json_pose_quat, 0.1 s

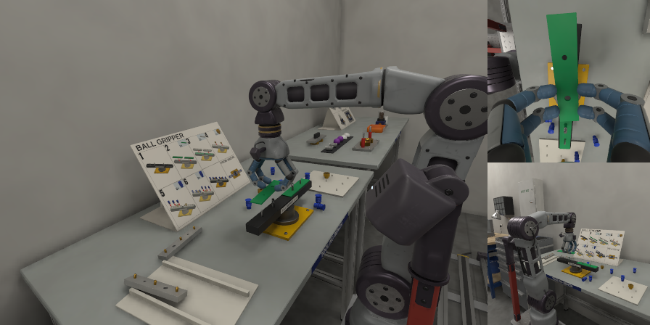R 602 32 133, 0 0 -100, 100 8 0, 26, tips 18 -23 130, 18 19 130, -18 20 130, -18 -22 131. Base. Camera 254 590 424, 59 -75 -30, -80 -60 -8
{"arm": {"position": [0.602, 0.032, 0.133], "rotation": [0.001, -0.677, -0.736, -0.001], "gripper": 0.026, "thumb": [0.018, -0.023, 0.130], "index": [0.018, 0.019, 0.130], "middle": [-0.018, 0.020, 0.130], "ring": [-0.018, -0.022, 0.131]}, "base": [0.000, 0.000, 0.000]}

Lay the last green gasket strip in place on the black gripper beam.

{"arm": {"position": [0.600, 0.028, 0.111], "rotation": [0.001, -0.702, -0.712, -0.001], "gripper": 0.012, "thumb": [0.018, -0.017, 0.127], "index": [0.018, 0.009, 0.125], "middle": [-0.018, 0.008, 0.124], "ring": [-0.018, -0.008, 0.124]}}
